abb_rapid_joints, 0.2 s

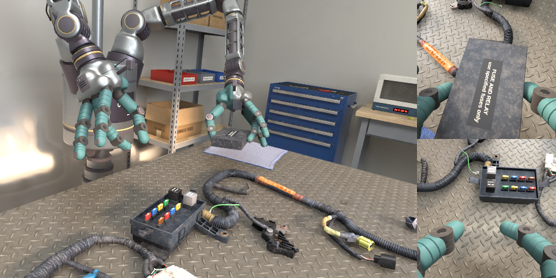R joints 38 28 4 118 105 10 -66, 689 -467 195, 59 11 -80, 21 -98 2, 61, tips 0 -54 232, 37 164 206, 0 36 235, -37 164 206. L joints 25 54 25 107 72 4 -63, 770 -4 142, 39 -60 -69, -88 -47 -9, 111, tips 0 73 232, 37 -125 232, 0 -66 234, -37 -125 232. Torso joints 161. Camera 1323 -1114 475, -49 83 -28, 84 53 11
T_ROB_R: MoveAbsJ [37.8,27.8,4.2,118.4,105.3,9.9,-66.1], vmax, fine, tool0;
T_ROB_R: g_MoveTo 61.2;
T_ROB_R: Set_thumb [0.0,-53.7,231.9];
T_ROB_R: Set_index [36.8,164.4,206.3];
T_ROB_R: Set_middle [0.0,35.8,234.7];
T_ROB_R: Set_ring [-36.8,164.4,206.3];
T_ROB_L: MoveAbsJ [24.8,54.2,24.9,107.5,72.2,4.5,-63.2], vmax, fine, tool0;
T_ROB_L: g_MoveTo 110.7;
T_ROB_L: Set_thumb [0.0,73.2,232.0];
T_ROB_L: Set_index [36.8,-124.6,232.3];
T_ROB_L: Set_middle [0.0,-65.8,234.4];
T_ROB_L: Set_ring [-36.8,-124.6,232.3];
Set_torso [160.6];

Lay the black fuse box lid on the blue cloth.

T_ROB_R: MoveAbsJ [32.8,29.6,1.2,115.8,108.9,7.7,-69.9], vmax, fine, tool0;
T_ROB_R: g_MoveTo 46.8;
T_ROB_R: Set_thumb [0.0,-41.7,231.9];
T_ROB_R: Set_index [36.9,163.5,206.6];
T_ROB_R: Set_middle [0.0,32.0,234.7];
T_ROB_R: Set_ring [-36.9,163.5,206.6];
T_ROB_L: MoveAbsJ [28.4,51.7,22.9,109.3,70.3,7.8,-63.5], vmax, fine, tool0;
T_ROB_L: g_MoveTo 95.9;
T_ROB_L: Set_thumb [0.0,56.1,231.0];
T_ROB_L: Set_middle [0.0,-42.8,231.5];
